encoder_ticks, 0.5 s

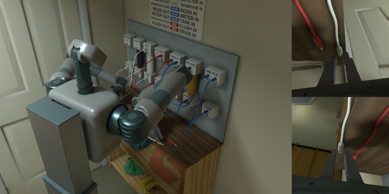R joints 98 -2 -130 104 -78 87 17, 446 -110 41, -10 -63 -77, 99 -16 0, 21. L joints 89 46 -118 103 -125 93 -38, 612 446 39, 16 62 -77, -97 25 0, 21. Torso joints 709. Base. Camera -527 -753 1042, 68 52 -52, 59 -80 -2
3162,2031,570,3236,1163,3038,2246,21,3057,2566,708,3223,626,3103,1613,21,709,0,0,2048

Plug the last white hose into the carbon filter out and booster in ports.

3123,2034,579,3228,1120,3057,2246,21,3036,2558,705,3206,613,3088,1620,21,706,0,0,2048
